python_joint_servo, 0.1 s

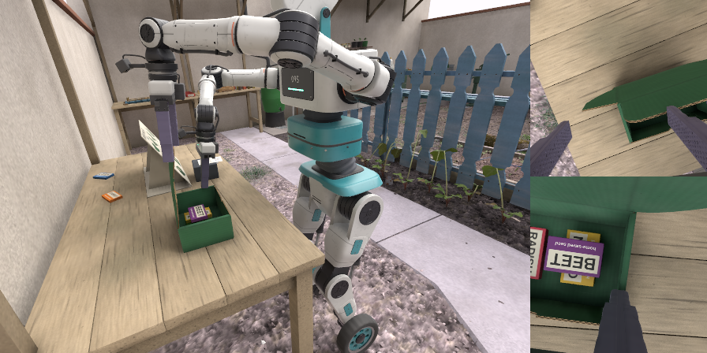R joints 97 29 -112 103 -98 68 -101, 479 -115 100, 18 -1 -98, -5 -100 0, 0. L joints 112 17 -101 63 -72 91 -148, 577 106 318, 10 -3 -99, -22 -98 1, 124. Torso joints 380. Base. Camera 616 808 510, -35 -85 -40, -91 41 -8
right.servo_j([1.697, 0.513, -1.955, 1.798, -1.719, 1.190, -1.766])
right.gripper.move(0.000)
left.servo_j([1.961, 0.292, -1.764, 1.100, -1.253, 1.585, -2.576])
left.gripper.move(0.124)
torso.move(0.380)
base.move(0.000, 0.000, 0.000)

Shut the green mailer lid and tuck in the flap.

right.servo_j([1.694, 0.514, -1.954, 1.785, -1.704, 1.192, -1.793])
right.gripper.move(0.032)
left.servo_j([1.915, 0.286, -1.780, 1.128, -1.260, 1.586, -2.621])
left.gripper.move(0.125)
torso.move(0.379)
